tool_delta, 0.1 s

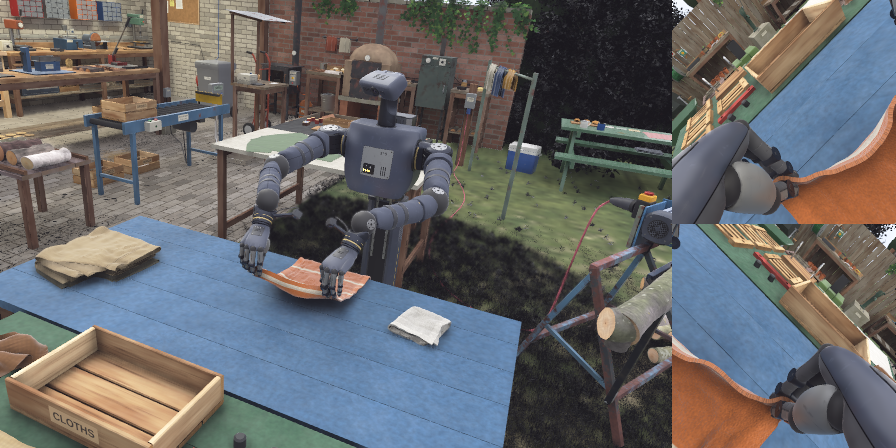R -174 708 1314, -2 99 -14, -15 -14 -98, 0, tips 15 43 125, 22 53 126, 4 49 127, -12 47 121, -28 49 109. L 35 709 1225, -8 99 -11, 60 14 79, 0, tips 15 -40 125, 21 -51 126, 6 -51 126, -12 -47 122, -28 -49 109. Base. Camera 1621, 3 38 93, 100 -9 0

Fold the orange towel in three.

R499504501501499501500t506543473i497474487m502485491l500500500 L499496500500500500500t507455474i497526487m499514492l501500501 B500500500
